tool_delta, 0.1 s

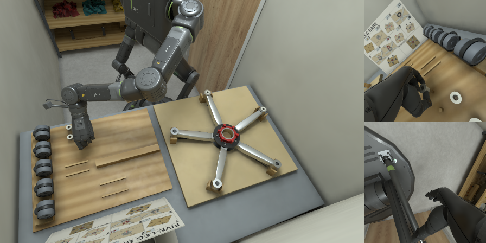R -188 1288 1168, 84 54 11, -53 72 44, 96, tips 15 -12 123, 21 106 124, 4 106 125, -12 107 122, -28 104 102. L -320 910 453, -1 100 0, -25 0 97, 2, tips 18 -33 106, 18 -58 108, 7 -43 66, -10 -40 59, -21 -41 53. Base. Camera 1776, 9 84 54, 99 -11 0

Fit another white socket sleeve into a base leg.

R500500500t500500500i500500500m500500500r500500500l500500500 L475484468499499502498t500499499i501505498m500500498r500499498l500499498 B500500500
